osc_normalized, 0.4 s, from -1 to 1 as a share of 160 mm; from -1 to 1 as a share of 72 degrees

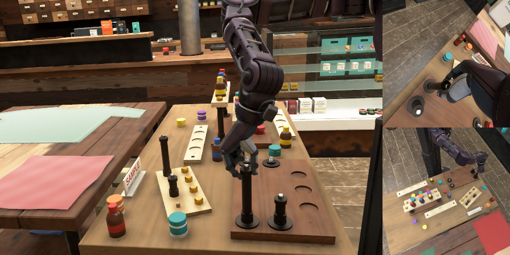R 509 -108 150, -23 22 -95, 71 -62 -32, 11, tips 13 22 104, 14 53 105, 5 37 52, -8 36 47, -18 35 43. Base. Camera 916 335 477, -50 -80 -34, -83 55 -7

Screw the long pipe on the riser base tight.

[-0.004, 0.003, -0.001, -0.002, 0.003, -0.193, 1.00, 0.000, 0.000, 0.000, 0.000, 0.000, 0.000, 0.000, 0.000, 0.000, 0.000, 0.000, 0.000, 0.000, 0.000, 0.000, 0.000, 0.000, 0.000]
